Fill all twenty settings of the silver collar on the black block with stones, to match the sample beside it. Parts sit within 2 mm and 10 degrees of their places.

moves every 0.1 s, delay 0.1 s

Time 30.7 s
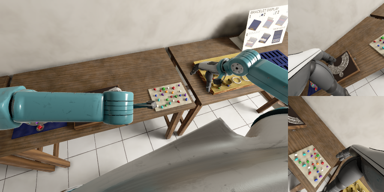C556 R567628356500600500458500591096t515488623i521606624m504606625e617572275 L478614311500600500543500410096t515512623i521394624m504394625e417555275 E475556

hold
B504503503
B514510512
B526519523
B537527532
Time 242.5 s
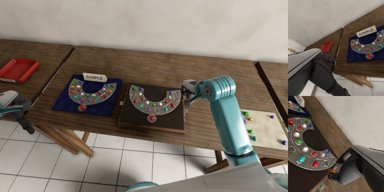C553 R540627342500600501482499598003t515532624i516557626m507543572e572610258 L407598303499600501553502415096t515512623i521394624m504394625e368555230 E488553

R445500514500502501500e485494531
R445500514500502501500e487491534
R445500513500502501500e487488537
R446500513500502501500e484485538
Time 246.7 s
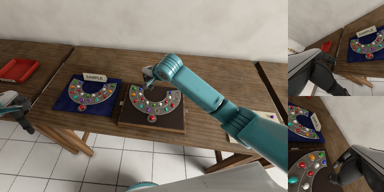C553 R510622356500600502453498588011t515529625i515565626m507543574e578592291 L407598303499600502553502415096t515512623i521394624m504394625e368555230 E488553

R549493498499481500500
R549493497500481500500
R549493495500481500500
R550495494499481500500
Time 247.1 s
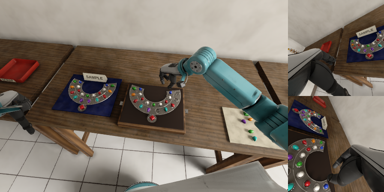C553 R530618355499600502430498572011t515529625i515565626m507543574e597584287 L407598303499600501553502415096t515512623i521394624m504394625e368555229 E488553

R549497493499481500500
R549498491499481500500
R548499489499481500500
R548500487499481500500
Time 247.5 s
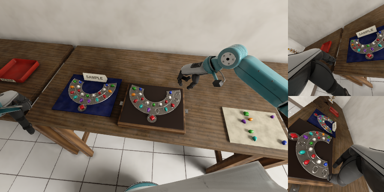C553 R551617351499600501413499550011t515529625i515565626m507543574e611576281 L407598303499600501553502415096t515512623i521394624m504394625e368555230 E488553

R548501486500481500500
R548502485500481500500
R547503484499481500500
R546504483499481500500
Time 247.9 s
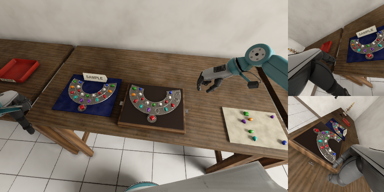C553 R571618345498600501403498525011t515529625i515565626m507543574e619569275 L407598303499600501553502415096t515512623i521394624m504394625e368555230 E488553

R545506481500480500500
R545508480500480499500
R544508479500481499500
R543508478499481499500
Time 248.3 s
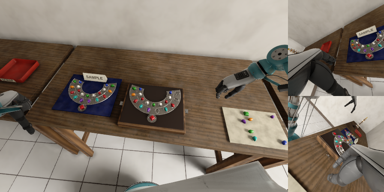C553 R590621337498600501400498497011t515529625i515565626m507543574e623565271 L407598303499600501553502415096t515512623i521394624m504394625e368555230 E488553

R543510476499481499500
R542512475499481500500
R540516475500481500500
R536520476500482499500
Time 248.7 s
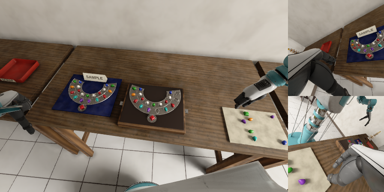C553 R607625327497600500405497470011t515529625i515565626m507543574e624563270 L407598303499600501553502415096t515512623i521394624m504394625e368555230 E488553

R525521483499486498500
R514519490499490499500
R506512496
R501505499500498499500
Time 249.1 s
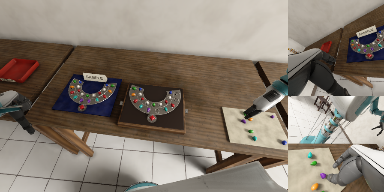C553 R615633321498600499410498456011t515529625i515565626m507543574e623565271 L407598303499600501553502415096t515512623i521394624m504394625e368555229 E488553

R500500500
hold
hold
R500509501500499500500
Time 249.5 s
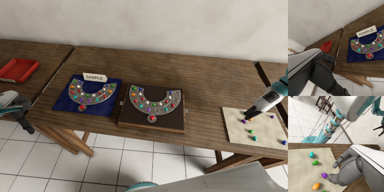C553 R615633321499600500410498456011t515529625i515565626m507543574e623565271 L407598303499600501553502415096t515512623i521394624m504394625e368555230 E488553

R500517501
R499520502500499500500
R499517502
R499513501500499500500
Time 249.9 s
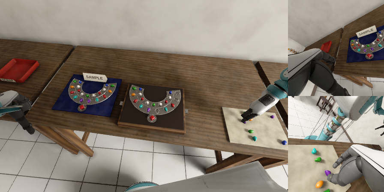C553 R614640322498600499411498455011t515529625i515565626m507543574e619570273 L407598303499600501553502415096t515512623i521394624m504394625e368555230 E488553

R500510500
R500507500
R500504500
R500502500
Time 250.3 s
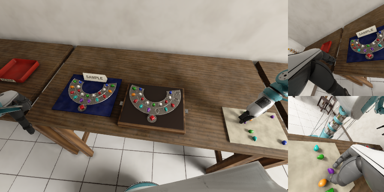C553 R614643322498600499411498454011t515529625i515565626m507543574e618571274 L407598303499600501553502415096t515512623i521394624m504394625e368555230 E488553

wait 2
R500501500t500506500i500493500
hold
Ri500492500
Rt500506500i501491499
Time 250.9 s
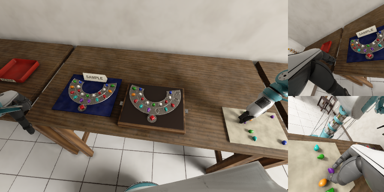C553 R615643322498600499411498454004t515533625i515561626m507543574e618571275 L407598303499600501553502415096t515512623i521394624m504394625e368555230 E488553

Rt500502499i501495498
Ri501495498m500500499
hold
R501502500m500500498
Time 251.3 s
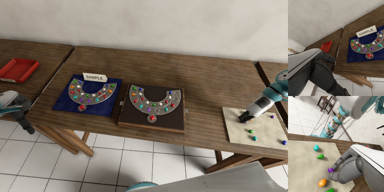C553 R614643322498600499411498454003t515533624i516559626m507543574e618571274 L407598303499600501553502415096t515512623i521394624m504394625e368555230 E488553

hold
R500502500
hold
R500500500
R501498500
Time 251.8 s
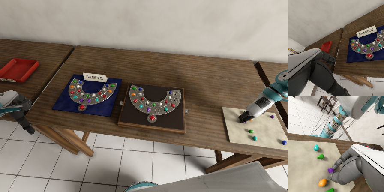C553 R614643322498600499411498454003t515533624i516559626m507543572e618571275 L407598303499600501553502415096t515512623i521394624m504394625e368555230 E488553

R501495500
R500491500
R499487500
R497486502500501500500
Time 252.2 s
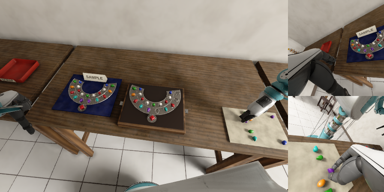C553 R615639322499600500411499454003t515532624i516558626m507543572e619570273 L407598303499600501553502415096t515512623i521394624m504394625e368555230 E488553

R493489503
R483492508500502500500
R470494513500503500500
R458493518500503500500t501503499
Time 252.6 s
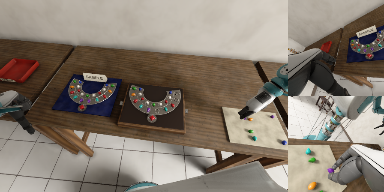C553 R607636325499600500410499457003t515532624i516558626m507543572e619569273 L407598303499600501553502415096t515512623i521394624m504394625e368555230 E488553

R451491518500503500500
R448490518500504500500
R447490516500505501500
R446490513500505501500e489508511
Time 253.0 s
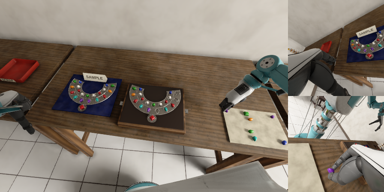C553 R586632333499600499408499462003t515532624i516558626m507543572e615574277 L407598303499600501553502415096t515512623i521394624m504394625e368555230 E488553

R446490511500505501500
R445491509500506501500
R445492507500506501500
R445494504500507500500
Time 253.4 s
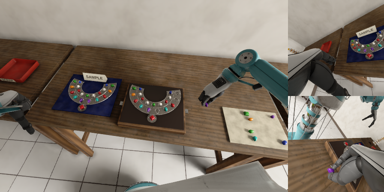C553 R563628337499600499405498469003t515532624i516558626m507543572e609577282 L407598303499600501553502415096t515512623i521394624m504394625e368555230 E488553

R445497502501507500500
R445500499501508501500
R445500497500508501500
R445500494500509500500
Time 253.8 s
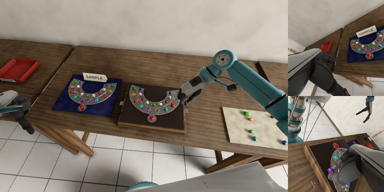C553 R540627337499600500402499480003t515532624i516558626m507543572e601583285 L407598303499600501553502415096t515512623i521394624m504394625e368555230 E488553

R445500492500509500500
R450502491500509501500
R459504492500509501500
R472507494500509501500
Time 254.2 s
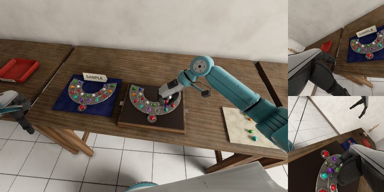C553 R519628333499600500400499493003t515532624i516558626m507543572e592589287 L407598303499600501553502415096t515512623i521394624m504394625e368555230 E488553

R483508496501507500500
R492507498501504500500
R497504499
hold
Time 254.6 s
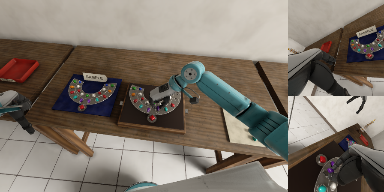C553 R515630332499600500400499500003t515532624i516558626m507543572e589591286 L407598303499600501553502415096t515512623i521394624m504394625e368555230 E488553

hold
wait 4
R500504500
R500507500
R500508500
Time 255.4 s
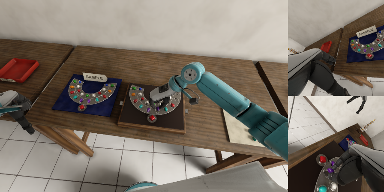C553 R515632332499600500400499500003t515532624i516558626m507543572e589591285 L407598303499600501553502415096t515512623i521394624m504394625e368555230 E488553

R500508500
R500507500
R500505500
R500503500
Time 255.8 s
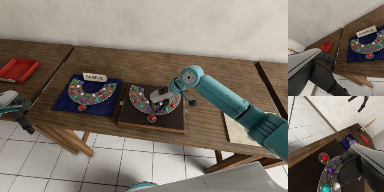C553 R515635332499600500400499500003t515532624i516558626m507543572e589592285 L407598303499600501553502415096t515512623i521394624m504394625e368555230 E488553

R500502500
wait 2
Rt500502500i500499500
Rt500499500i500499500
R500500500i500501500
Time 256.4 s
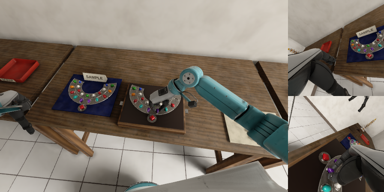C553 R515635332499600500400499500004t515532624i516559626m507543572e589592285 L407598303499600501553502415096t515512623i521394624m504394625e368555230 E488553

Rt500498500i500502500
Rt500498500i500503500
R500499501t500497500i499503500
R500496500i499505500
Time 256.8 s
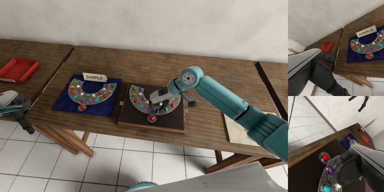C553 R515635332499600500400499500007t515530624i516561626m507543572e589592285 L407598303499600501553502415096t515512623i521394624m504394625e368555230 E488553

R501492500500501500500t500499500i499505500
R505486499500507500500m500500501
R512483497500515500500i500502500m500500502
R528485493500523500500
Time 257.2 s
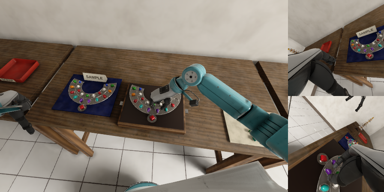C553 R517630332499600501401499510011t515529624i515565626m507543573e593591283 L407598303499600501553502415096t515512623i521394624m504394625e368555229 E488553

R544489490500528500500i500500499
R554494488500530501500
R558498487499531501500
R559500486499530500500
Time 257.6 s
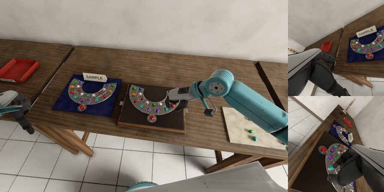C553 R538627327498600501414498550011t515529624i515565625m507543574e611585267 L407598303499600501553502415096t515512623i521394624m504394625e368555229 E488553

R558501486500529499500e535473453
R558501486500528500500e527475451
R559501486500528500500e519480449
R559501487500527499500e509488448
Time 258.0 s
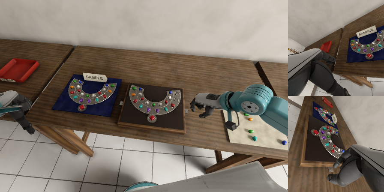C553 R562627321498600502441498581011t515529624i515565625m507543574e624575246 L407598303499600501553502415096t515512623i521394624m504394625e368555230 E488553

R559501487499527499500e500496448
R560501486499526499500e493501449
R561502485499526499500
R561502486499525499500
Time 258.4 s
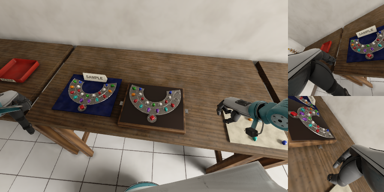C553 R587627316499600502475498597011t515529624i515565625m507543574e622573225 L407598303499600501553502415096t515512623i521394624m504394625e368555230 E488553

R561503486499524499500
R560505486499523499500
R555509486500521500500
R540514489500516500500
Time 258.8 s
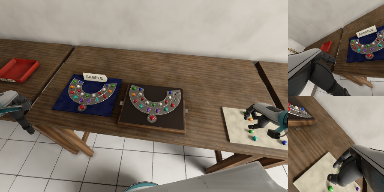C553 R611628311500600502507498600011t515529624i515565625m507543574e617574214 L407598303499600501553502415096t515512623i521394624m504394625e368555230 E488553

R523517493499511500500
R509512498499506499500
R503505500
hold
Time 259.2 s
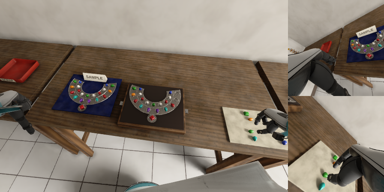C553 R617632309500600501517499598011t515529624i515565625m507543574e615577212 L407598303499600501553502415096t515512623i521394624m504394625e368555229 E488553

R500500499500500500500
hold
R500505500
R500513501
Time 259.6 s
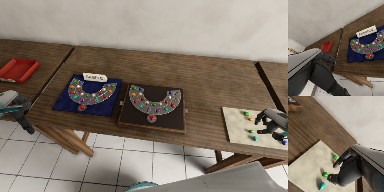C553 R617633309500600501517499598011t515529624i515565625m507543574e615577212 L407598303499600501553502415096t515512623i521394624m504394625e368555230 E488553

R501518502
R501518501
R500515501
R500512500
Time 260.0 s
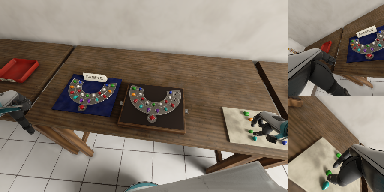C553 R618640309500600501517499599011t515529624i515565625m507543574e613580214 L407598303499600501553502415096t515512623i521394624m504394625e368555230 E488553

R500508500
R500506500
hold
R500501500
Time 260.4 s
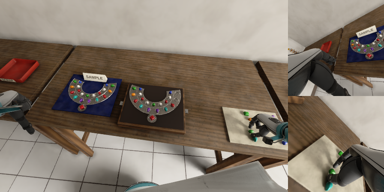C553 R618643309500600501517499599011t515529624i515565625m507543574e613581214 L407598303499600501553502415096t515512623i521394624m504394625e368555230 E488553

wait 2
Rt500505500i500497500
hold
Ri500497500
Rt500505500i500496501
Rt500505500
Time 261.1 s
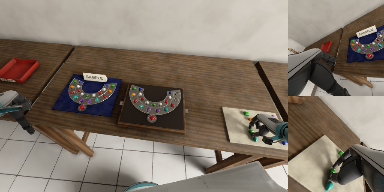C553 R618643309500600501517499599005t515532625i515562625m507543574e613581214 L407598303499600501553502415096t515512623i521394624m504394625e368555230 E488553

Rt500505500i500495500
Rt500502499i500497499
Rt501502499i501496499m500500499
R500502500
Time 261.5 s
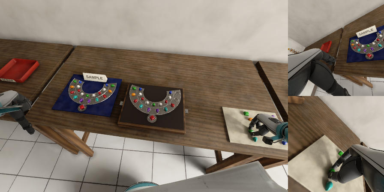C553 R618643309500600501517499598003t515534625i515560626m507543574e613581214 L407598303499600501553502415096t515512623i521394624m504394625e368555230 E488553

R500502500i500497499m500500498
Rt500503499i500498499
hold
hold
